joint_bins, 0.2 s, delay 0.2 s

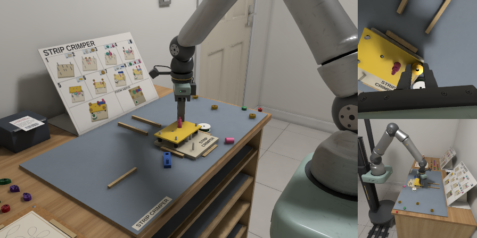R joints 16 35 8 105 -7 40 -43, 539 -88 65, 0 0 -100, 62 -78 0, 23. Torso joints 496. Base. Camera 23 670 486, 51 -74 -43, -82 -57 1

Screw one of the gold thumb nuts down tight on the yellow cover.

111 128 106 128 149 128 202 2 128 128 128 128
